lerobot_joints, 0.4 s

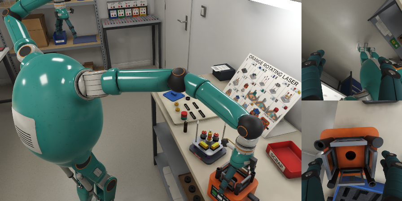R joints 82 78 127 56 76 82 86, 79 -813 106, 0 -1 -100, 95 -33 1, 126, tips 0 -80 143, 12 79 144, -12 79 144. L joints 129 94 -79 114 -51 111 -36, 300 300 391, 0 0 -100, 0 -100 0, 126, tips 0 75 145, 12 -74 147, -12 -74 147. Torso joints 483. Base. Camera -486 -869 772, 67 49 -55, 57 -82 -3
{"right_j1.pos": 82.0, "right_j2.pos": 77.6, "right_j3.pos": 126.9, "right_j4.pos": 55.9, "right_j5.pos": 76.3, "right_j6.pos": 81.7, "right_j7.pos": 85.9, "right_grip.pos": 100, "right_thumb_x.pos": 0.0, "right_thumb_y.pos": -80.0, "right_thumb_z.pos": 142.8, "right_index_x.pos": 11.5, "right_index_y.pos": 78.8, "right_index_z.pos": 143.7, "right_middle_x.pos": -11.5, "right_middle_y.pos": 78.8, "right_middle_z.pos": 143.7, "left_j1.pos": 129.0, "left_j2.pos": 94.0, "left_j3.pos": -78.9, "left_j4.pos": 113.6, "left_j5.pos": -51.0, "left_j6.pos": 110.7, "left_j7.pos": -36.1, "left_grip.pos": 100, "left_thumb_x.pos": 0.0, "left_thumb_y.pos": 75.1, "left_thumb_z.pos": 145.4, "left_index_x.pos": 11.5, "left_index_y.pos": -74.1, "left_index_z.pos": 146.5, "left_middle_x.pos": -11.5, "left_middle_y.pos": -74.1, "left_middle_z.pos": 146.5, "t1.pos": 483.4, "forward.pos": 0.0, "left.pos": 0.0, "turn_left.pos": 0.0}

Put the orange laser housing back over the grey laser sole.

{"right_j1.pos": 80.6, "right_j2.pos": 77.4, "right_j3.pos": 128.6, "right_j4.pos": 55.7, "right_j5.pos": 76.3, "right_j6.pos": 80.9, "right_j7.pos": 85.9, "right_grip.pos": 100, "right_thumb_x.pos": 0.0, "right_thumb_y.pos": -79.4, "right_thumb_z.pos": 142.5, "right_index_x.pos": 11.5, "right_index_y.pos": 79.1, "right_index_z.pos": 143.4, "right_middle_x.pos": -11.5, "right_middle_y.pos": 79.1, "right_middle_z.pos": 143.6, "left_j1.pos": 129.0, "left_j2.pos": 94.0, "left_j3.pos": -78.9, "left_j4.pos": 113.6, "left_j5.pos": -51.0, "left_j6.pos": 110.7, "left_j7.pos": -36.2, "left_grip.pos": 100, "left_thumb_x.pos": 0.0, "left_thumb_y.pos": 75.1, "left_thumb_z.pos": 145.4, "left_index_x.pos": 11.5, "left_index_y.pos": -74.1, "left_index_z.pos": 146.5, "left_middle_x.pos": -11.5, "left_middle_y.pos": -74.1, "left_middle_z.pos": 146.5, "t1.pos": 483.4, "forward.pos": -0.1, "left.pos": 0.0, "turn_left.pos": 0.0}
